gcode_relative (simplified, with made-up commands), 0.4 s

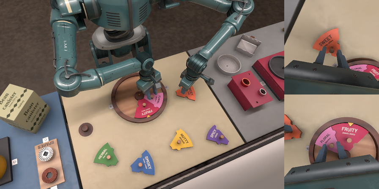R 379 18 55, 28 11 -95, 36 -93 0, 31. L 405 191 44, -1 0 -100, 45 -89 -1, 35. Base. Camera 753 -209 871, -42 20 -88, 38 93 3

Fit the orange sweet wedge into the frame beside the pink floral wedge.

T1 G91 G1 X33.6 Y-48.5 Z19.2 A-1.2 B2.6 C0.0 S35.1
T2 G91 G1 X0.2 Y0.1 Z-15.7 A0.0 B0.0 C0.0 S0.0
